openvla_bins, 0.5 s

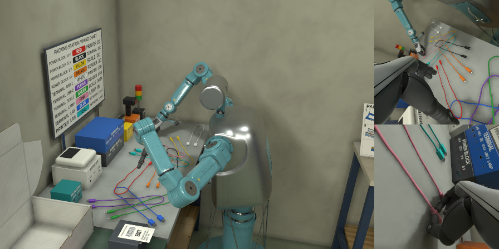R -221 82 2254, -30 74 61, -71 25 -66, 1, tips 18 34 106, 19 57 108, 6 43 71. L -184 146 1602, -29 86 42, -19 38 -91, 96, tips 15 12 123, 21 -106 124, 4 -106 125. Base. Camera 974, 4 -92 -40

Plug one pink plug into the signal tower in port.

129 109 120 128 128 128 0 128 126 129 128 130 129 128 128 125 128 128 128 128 128 128 255 128 128 128 128 128 128 128 128 128 128 128 128
